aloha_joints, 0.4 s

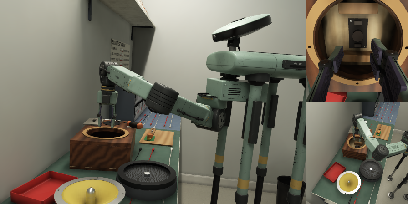R joints -47 106 75 103 71 100 35, 691 -65 172, 1 -1 -100, -100 9 -2, 46. Torso joints 611. Base. Camera 618 1108 462, -11 -98 -15, -99 11 7
[-0.816, 1.853, 1.301, 1.802, 1.236, 1.741, 0.610, 0.38, 0.611, 0.000, 0.000, 0.000]

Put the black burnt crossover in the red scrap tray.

[-0.828, 1.827, 1.331, 1.831, 1.260, 1.720, 0.609, 0.38, 0.612, 0.000, 0.000, 0.000]
